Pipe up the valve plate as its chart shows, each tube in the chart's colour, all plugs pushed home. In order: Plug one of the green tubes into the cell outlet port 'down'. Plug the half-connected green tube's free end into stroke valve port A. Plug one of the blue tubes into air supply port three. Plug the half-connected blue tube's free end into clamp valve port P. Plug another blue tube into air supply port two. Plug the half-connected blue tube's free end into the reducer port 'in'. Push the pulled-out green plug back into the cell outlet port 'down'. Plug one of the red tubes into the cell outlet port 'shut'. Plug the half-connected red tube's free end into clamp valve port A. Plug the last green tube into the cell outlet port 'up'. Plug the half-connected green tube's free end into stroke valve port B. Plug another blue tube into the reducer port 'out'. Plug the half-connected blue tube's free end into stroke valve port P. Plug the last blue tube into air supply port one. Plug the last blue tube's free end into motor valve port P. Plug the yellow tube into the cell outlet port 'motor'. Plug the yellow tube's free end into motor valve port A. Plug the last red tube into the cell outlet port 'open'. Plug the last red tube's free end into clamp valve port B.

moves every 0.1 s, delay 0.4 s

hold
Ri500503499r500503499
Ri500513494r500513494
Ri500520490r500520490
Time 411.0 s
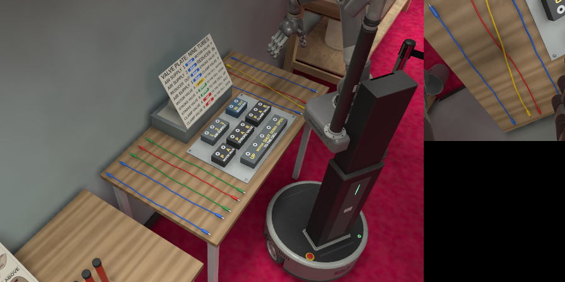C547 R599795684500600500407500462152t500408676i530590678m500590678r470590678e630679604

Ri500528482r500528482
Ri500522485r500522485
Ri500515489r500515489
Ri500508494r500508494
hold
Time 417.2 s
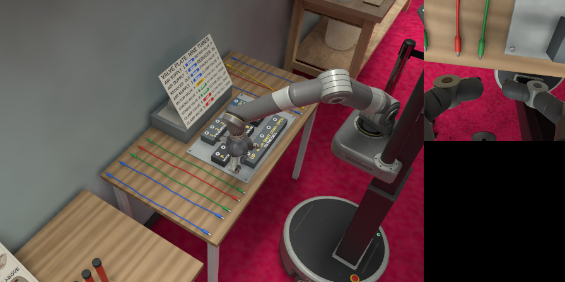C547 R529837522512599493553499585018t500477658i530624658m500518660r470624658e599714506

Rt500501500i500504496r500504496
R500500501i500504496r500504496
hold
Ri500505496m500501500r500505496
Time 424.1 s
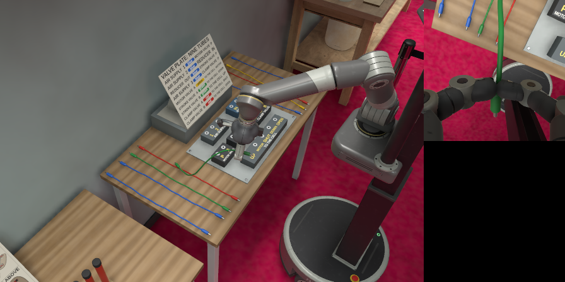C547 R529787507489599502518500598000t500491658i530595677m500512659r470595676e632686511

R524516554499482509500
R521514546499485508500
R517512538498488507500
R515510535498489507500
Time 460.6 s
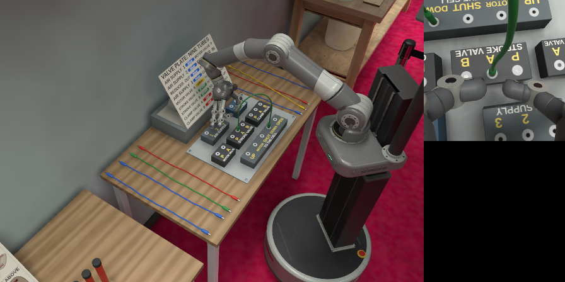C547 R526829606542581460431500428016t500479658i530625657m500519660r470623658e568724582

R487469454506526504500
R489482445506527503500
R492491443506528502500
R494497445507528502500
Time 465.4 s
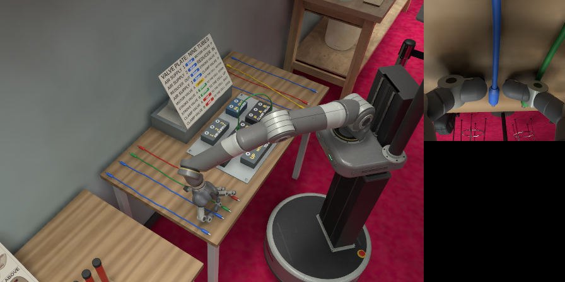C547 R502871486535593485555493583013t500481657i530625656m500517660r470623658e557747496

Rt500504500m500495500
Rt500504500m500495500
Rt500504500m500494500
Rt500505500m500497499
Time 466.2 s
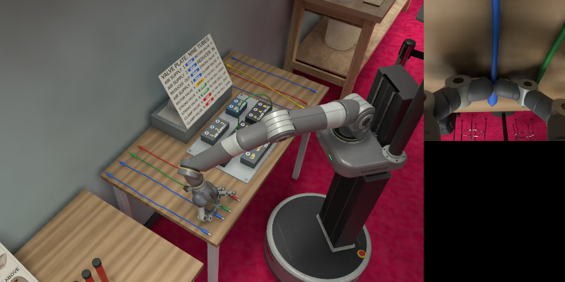C547 R502871486534593485555493583000t500487659i530625656m500509662r470623658e557747496

Rr500494504
R501494499i500491507r500495504
R501479498i500490508r500495503
R501462492501499502500i500491507r500494504
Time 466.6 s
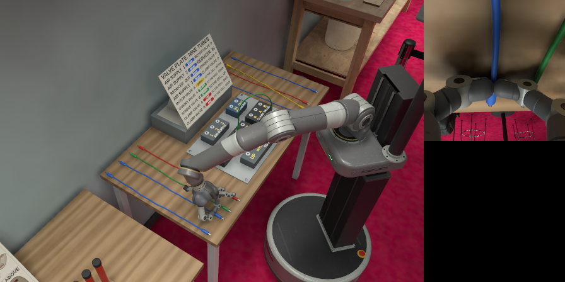C547 R502871486535593485555493583000t500487658i530623658m500508661r470615665e557747496

R501448483503499506500t500517489i500492505m500474481
R502443474506499509500t500518487i500492505m500471478r500495503
R503444469508498513500i500495503
R504446465509497515500i500493504
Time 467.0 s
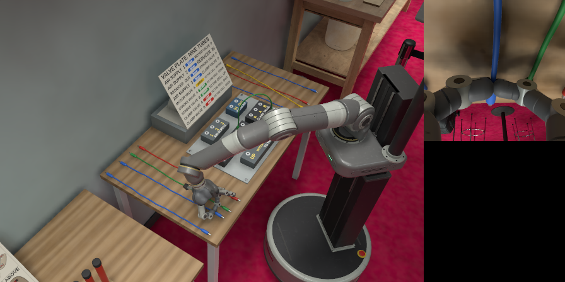C547 R502862485534593486554493584000t500487659i530614666m500508661r470608670e560740495

R504446464510497516500t500519487i500493504r500498501
R504447463511497516500
R504447464510497516500i500496502r500498501
R503445474510498517500i500497501
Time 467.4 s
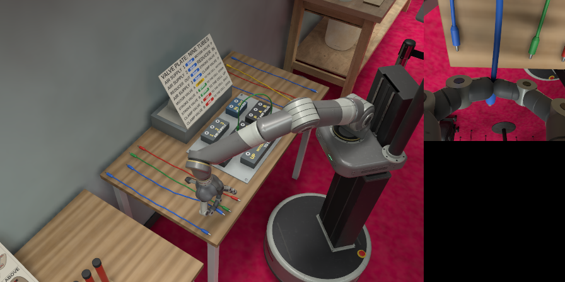C547 R503838472516599496553495584000t500487659i530606671m500508661r470603673e577721484

R502443490510498517500r500498501
R502451512510497516500i500497501
R500466538509498516500i500496501
R499480556509498515500r500498500
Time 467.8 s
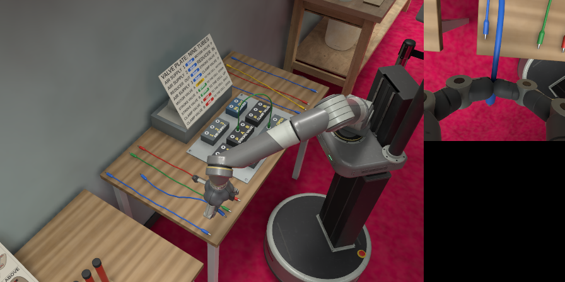C547 R504814458491599511552495585000t500487659i530599675m500508661r470601674e599710475

R499490562509498515500
R499495563508498514500r500498501
R500496563508498514500r500496502
R499495564507499513500
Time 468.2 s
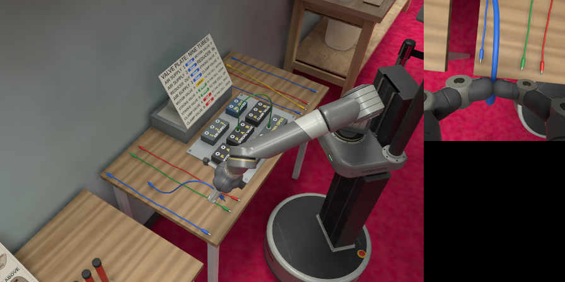C547 R504797472467592523549496587000t500487659i530595676m500508661r470600675e616699477

R499495563507499512500r500497501
R498496563506498512500
R498496563506498511500
R499496565505499510500
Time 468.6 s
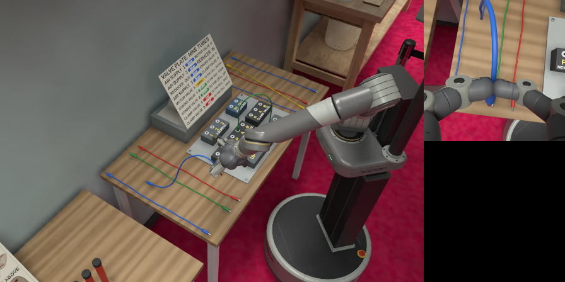C547 R503795500448580531548497588000t500487659i530594676m500508661r470596676e626693481

R499496564504499509500
R498495564504499509500
R498495564504499508500
R498495564503499506500e475493522
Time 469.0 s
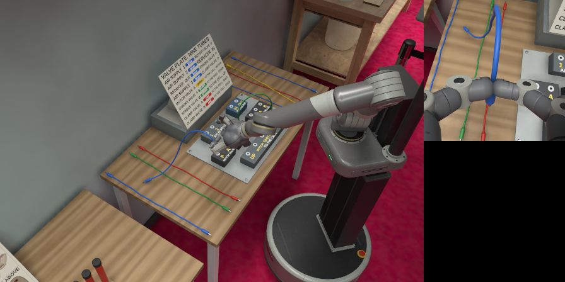C547 R502793527436568534545498589000t500487659i530594676m500507661r470595676e627692483

R498495564502499505500e473491529
R499496561502499505500e473492532
R499495556501499504500e476493533
R499495552501500503500e479493534
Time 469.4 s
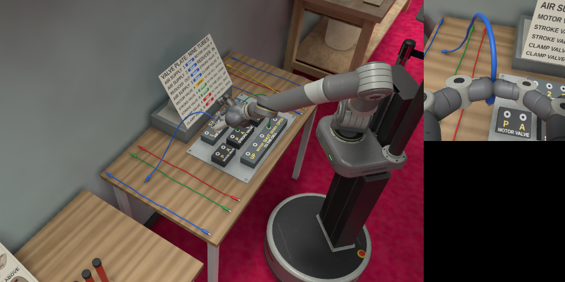C547 R501790555428559536543498590000t500487659i530594676m500507661r470595676e619688491

R499496549501500502500e481494535
R498496548500499502500e483496534
R499498546500499502500e482499532
R499503543e479503528
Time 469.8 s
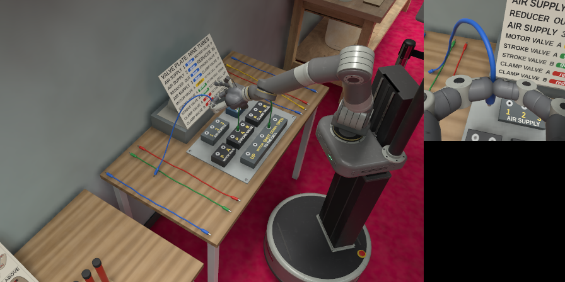C547 R501788580424554536542499591000t500487659i530594676m500507661r470595676e608685506

R499506541500500501500e476506524
R499513540500499501500e469513522
R499528539e457523521
R499543535e448533520
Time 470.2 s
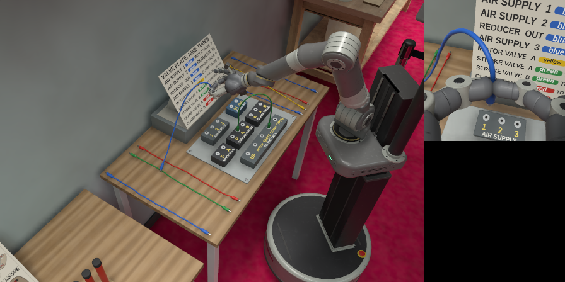C547 R500788601422552535541500591000t500487659i530594676m500507661r470595676e599684520

R499554523e447540517
R500560511e451545513
R501563503e455548510
R501561500500500500500e461549509
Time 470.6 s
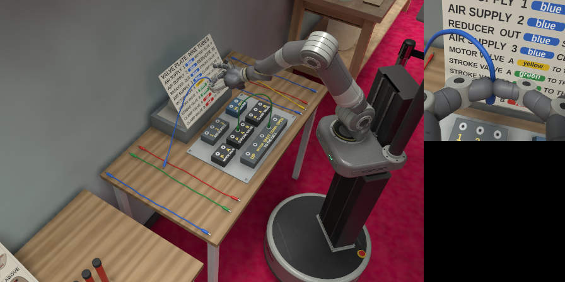C547 R500800618421552534540500592000t500487659i530594676m500507661r470595676e581694530

R501555499e468545508
R500546499t500518488i500500501m500473481r500499500e476538508
R501534499t500519486m500471478e484528506
R501522499t500518487m500473480e490519504
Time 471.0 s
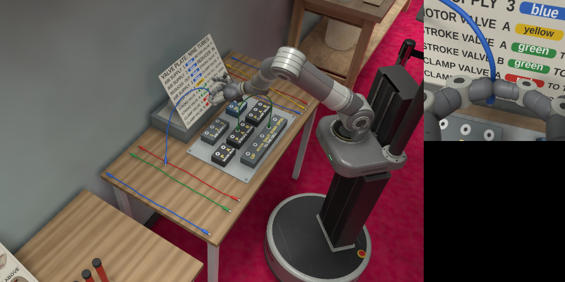C547 R500827621421552534540500592000t500487659i530594676m500507661r470595676e562714536

R500510499t500516489i500498501m500476483r500499501e495510500
Rt500513491i500496501m500481487r500496502e499503500
Rt500510493i500497501m500484490r500497501
Ri500499500r500499500
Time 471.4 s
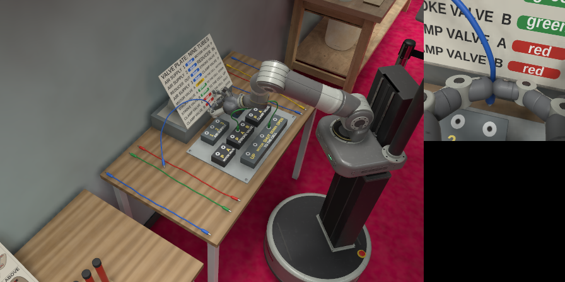C547 R500842621421551534540500592000t500487659i530595677m500507661r470594676e554727539

Ri500502499r500502499
Rr500503499
Ri500502499
R501500500
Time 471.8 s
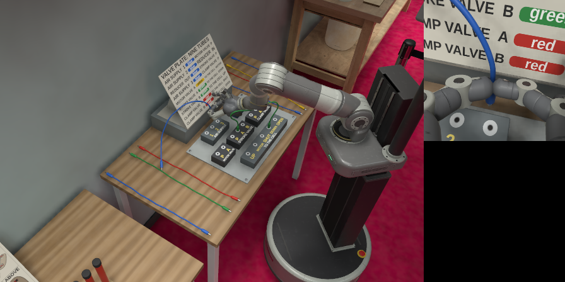C547 R500843621421552534540500592000t500487660i530591678m500507661r470591678e554728539

R505501499r500501500
R509503497i500501500
R512504496
R512506496
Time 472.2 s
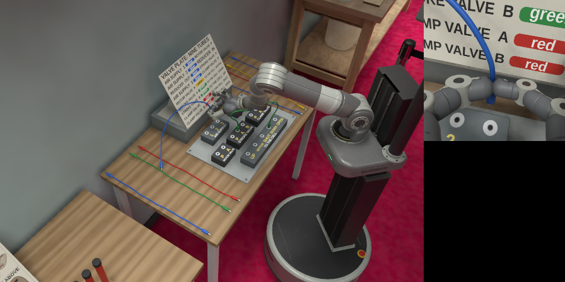C547 R500843621421552534540500592000t500487660i530593677m500507661r470593677e554728539

R509508497
R506509498
R503509499e496509501
R502508499e496510500
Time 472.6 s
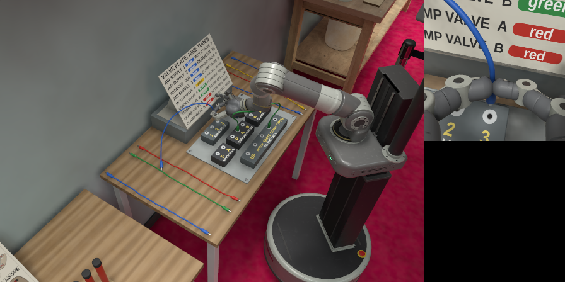C547 R505845619421552534540500592000t500487660i530594677m500507661r470594677e554728540

R503507498t500512493m500483489
R504506498t500514492m500480487
R505506498t500515490m500478484
R504506498t500517489m500475482
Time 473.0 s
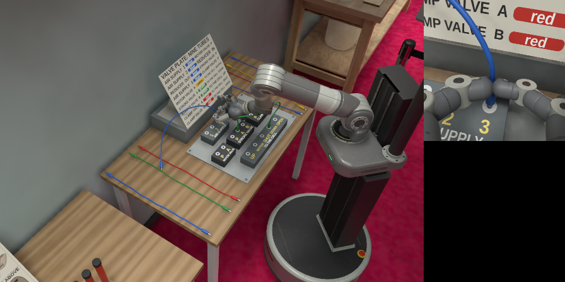C547 R506848618421551534540500592000t500486659i530594677m500507661r470594677e552731540

R504507498t500518487m500473480
R503508499t500520486m500471478
R502507499
hold
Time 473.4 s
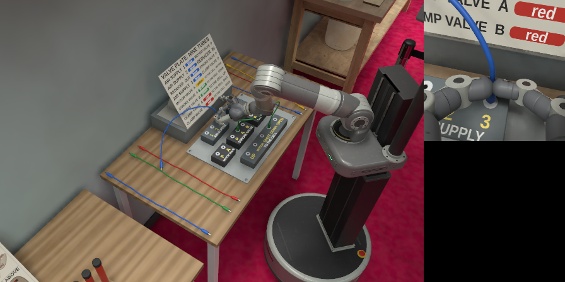C547 R508849618421551534540500592000t500487659i530594677m500507661r470594677e552731540

hold
hold
hold
hold
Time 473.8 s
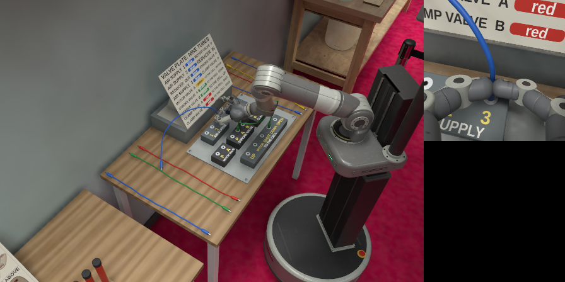C547 R508849617421551534540500592000t500487659i530594677m500507661r470594677e552731541

hold
hold
hold
R500505500
R500507500
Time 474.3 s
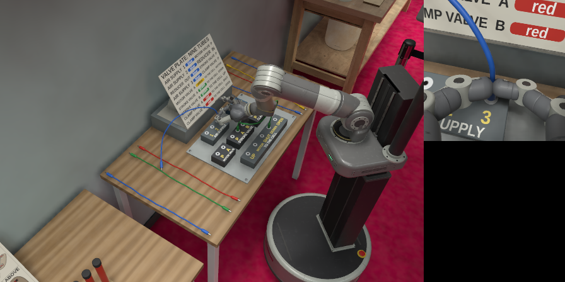C547 R509850617421551534540500592000t500487659i530594677m500507661r470594677e552732541

R500508500
R501509500
R501511500
R500512500
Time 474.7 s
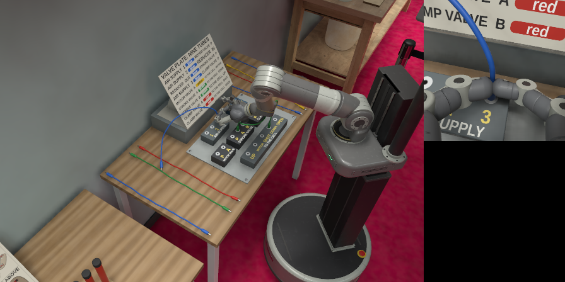C547 R508850617421551534540500592000t500487659i530594677m500507661r470594677e552732541

R500513500
hold
hold
R500507500
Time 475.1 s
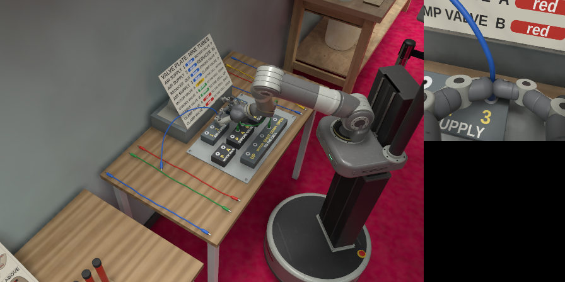C547 R508850617421551534540500592000t500487659i530594677m500507661r470594677e551733541

R501503500t500519487i500501500r500501499e500502497
R500502500t500513490i500508496m500480485r500508496
Rt500502496i500517491m500497494r500519490
Rt500493500i500524484m500510499r500520488
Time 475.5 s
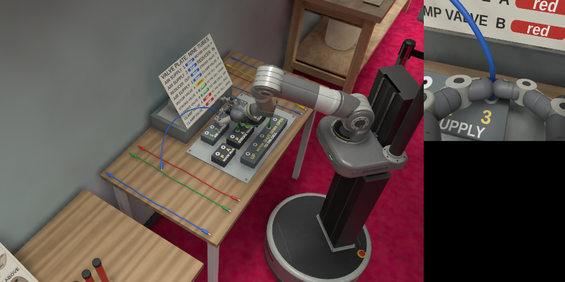C547 R508850617421551534540501592000t500487659i530594677m500507661r470594677e552732541

R501502501500500500500t500492500i500521486m500511499r500521487
Rt500491500i500514489m500512500r500524484
Rt500495500i500508493m500506501r500523483
Rm500502501r500525481
